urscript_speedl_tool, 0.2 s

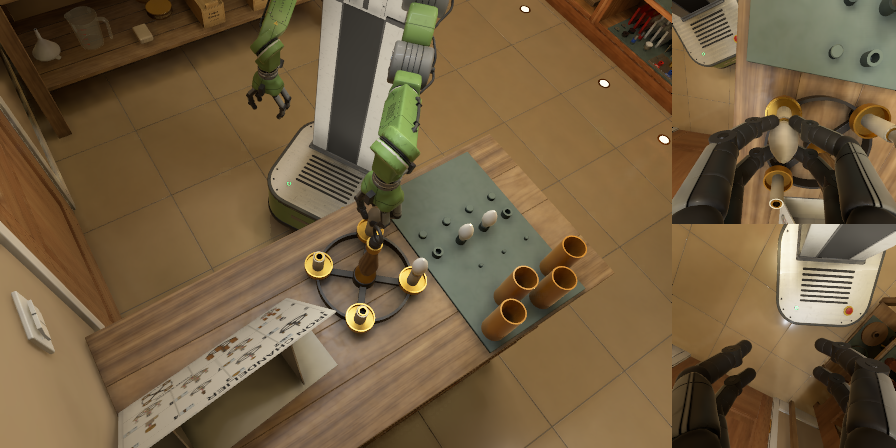R -106 1327 1139, 0 100 0, 92 0 -39, 70, tips 18 -43 147, 18 43 147, -18 43 147, -18 -43 147. L 177 1052 599, 0 100 1, 65 1 -76, 9, tips 19 12 146, 18 -13 146, -18 -12 146, -18 12 146. Base. Camera 2029, 7 88 48, 100 -8 0

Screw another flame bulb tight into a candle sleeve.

speedl(in_tool([0.000, 0.000, 0.000, 0.00, 0.00, 0.00]), a=5) # right
rq_move(113) # right
set_thumb([0.000, 0.000, 0.000]) # right
set_index([0.000, 0.000, 0.000]) # right
set_middle([0.000, 0.000, 0.000]) # right
set_ring([0.000, 0.000, 0.000]) # right
speedl(in_tool([-0.001, -0.001, 0.002, 0.00, 0.00, 2.03]), a=5) # left
rq_move(255) # left
set_thumb([0.000, 0.000, 0.000]) # left
set_index([0.000, 0.000, 0.000]) # left
set_middle([0.000, 0.000, 0.000]) # left
set_ring([0.000, 0.000, 0.000]) # left
set_base([0.000, 0.000, 0.00])
